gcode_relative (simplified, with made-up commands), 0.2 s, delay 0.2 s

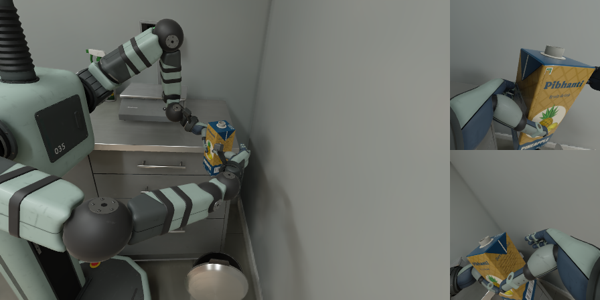R 533 168 1022, -51 85 -13, 86 51 0, 81, tips 13 -10 103, 18 89 104, 3 90 105, -11 90 102. L 487 251 974, 50 -64 -58, -78 -62 1, 68, tips 12 4 105, 17 -77 106, 3 -78 106, -11 -75 102. Camera 545 -480 1395, -3 86 -50, 99 9 9

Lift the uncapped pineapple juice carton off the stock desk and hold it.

T1 G91 G1 X0.2 Y0.6 Z-0.8 A0.1 B0.1 C0.1 S80.6
T2 G91 G1 X0.2 Y-0.6 Z-0.7 A-0.1 B0.0 C-0.2 S53.4
